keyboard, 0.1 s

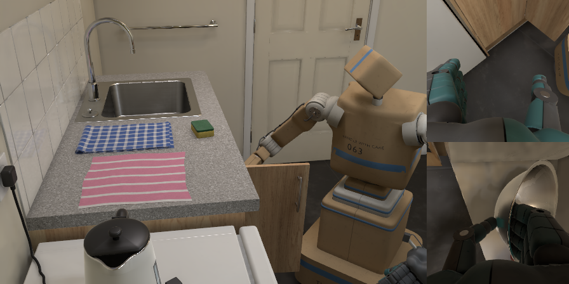R -71 1279 1654, -50 85 -16, -87 -49 9, 6, tips 0 -14 180, 43 17 183, 14 17 183, -14 17 183, -43 18 183. L 535 975 989, -65 73 19, 46 19 86, 156, tips 0 97 180, 43 -93 183, 14 -93 183, -14 -93 183, -43 -93 183. Camera 1550, 0 43 90, 100 1 0

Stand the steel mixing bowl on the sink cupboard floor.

R> d1 f6 x6
